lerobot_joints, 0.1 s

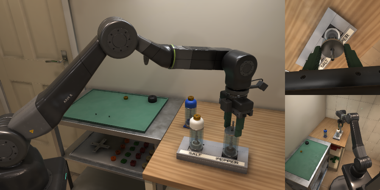R joints -3 60 39 0 80 -3, 759 -31 136, -1 0 -100, 10 -100 0, 48. Torso joints 475. Base. Camera 364 -651 603, 14 89 -43, 98 -19 -7
{"j1.pos": -2.8, "j2.pos": 60.3, "j3.pos": 39.4, "j4.pos": -0.1, "j5.pos": 80.5, "j6.pos": -2.6, "grip.pos": 44, "t1.pos": 474.6, "forward.pos": 0.0, "left.pos": 0.0, "turn_left.pos": 0.0}

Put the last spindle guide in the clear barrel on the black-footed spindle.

{"j1.pos": -2.8, "j2.pos": 60.1, "j3.pos": 39.4, "j4.pos": -0.1, "j5.pos": 80.6, "j6.pos": -2.6, "grip.pos": 35, "t1.pos": 474.7, "forward.pos": -0.1, "left.pos": 0.0, "turn_left.pos": 0.0}
